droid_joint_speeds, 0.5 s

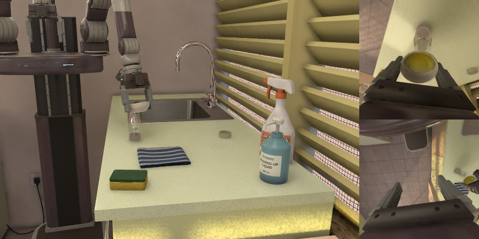R joints -41 5 -3 123 0 55 41, 287 6 1288, 0 0 -100, 0 100 0, 94. L joints 18 31 29 101 -3 1 3, 465 320 1048, 29 9 -95, -32 95 0, 83. Torso joints 900. Camera 1645 145 1315, -93 26 -26, 27 96 0

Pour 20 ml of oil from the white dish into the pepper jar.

[0.00, 0.01, -0.02, 0.01, 0.00, 0.00, 0.00, 0.00, 0.00, -0.09, 0.16, -0.11, -0.09, 0.03, 0.09, 0.15, 0.000]
